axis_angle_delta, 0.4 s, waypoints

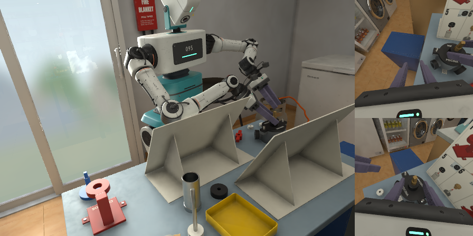R 526 125 110, 59 46 -66, 61 -79 0, 64. L 467 282 115, 64 9 -76, 13 -99 0, 42. Base. Camera 936 -824 574, -68 61 -41, 69 72 -8

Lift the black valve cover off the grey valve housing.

right position: 0.6 0.6 -1.4; rotation: 0.77 -0.53 0.36 0.1; gripper: 3.1
left position: 0.0 0.0 0.0
